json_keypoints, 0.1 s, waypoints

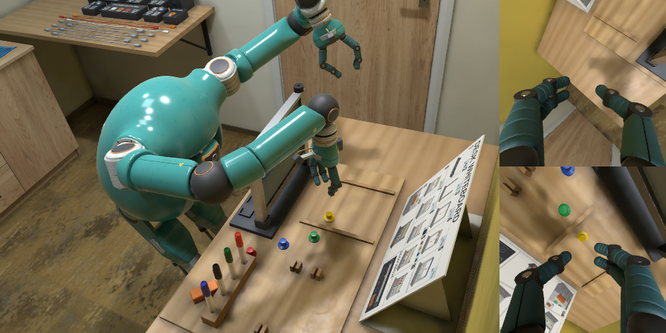R 549 -24 140, 0 0 -100, -78 62 0, 33, tips 0 -26 145, 12 25 147, -12 25 147. L 483 301 288, 46 1 -89, -76 -51 -40, 38, tips 0 28 145, 12 -27 147, -12 -27 146. Base. Camera 901 -824 980, -45 61 -65, 86 48 -14
{"right": {"points": [548.5, -23.8, 260.2, 569.4, -40.8, 140.3, 527.7, -7.7, 140.1], "thumb": [0.0, -25.6, 145.3], "index": [11.5, 24.9, 146.7], "middle": [-11.5, 24.7, 146.6]}, "left": {"points": [428.0, 299.9, 394.4, 460.7, 286.2, 276.2, 505.1, 315.8, 299.3], "thumb": [0.0, 28.0, 145.3], "index": [11.5, -27.0, 147.0], "middle": [-11.5, -27.5, 146.2]}, "base": [0.0, 0.0, 0.000]}

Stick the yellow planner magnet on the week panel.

{"right": {"points": [549.6, -21.0, 216.2, 574.3, -34.0, 96.5, 525.8, -10.9, 96.0], "thumb": [0.0, -25.7, 145.5], "index": [11.5, 25.4, 147.1], "middle": [-11.5, 25.2, 147.0]}, "left": {"points": [429.2, 299.7, 395.2, 461.0, 286.0, 276.7, 505.3, 315.6, 299.4], "thumb": [0.0, 27.9, 145.3], "index": [11.5, -27.1, 146.9], "middle": [-11.5, -27.2, 146.2]}, "base": [0.6, 0.4, 0.000]}
